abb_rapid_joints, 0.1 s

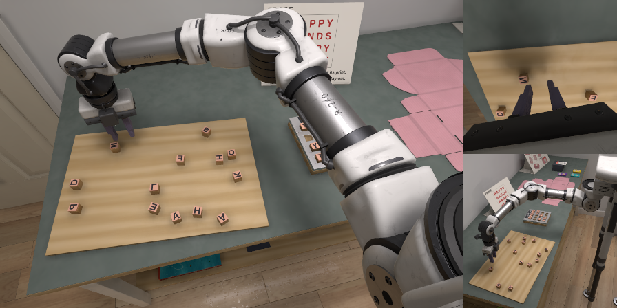R joints -2 97 -103 73 -78 80 70, 730 379 77, -1 0 -100, 5 -100 0, 31. Torso joints 661. Base. Camera 244 208 612, 55 -13 -83, -24 -97 0
MoveAbsJ [-2.5,97.3,-103.5,72.5,-78.2,79.9,70.2], vmax, fine, tool0;
g_MoveTo 30.7;
Set_torso [661.3];
Set_base [0.0,0.0,0.0];

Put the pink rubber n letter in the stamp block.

MoveAbsJ [-8.8,95.2,-104.3,63.9,-78.6,79.7,71.6], vmax, fine, tool0;
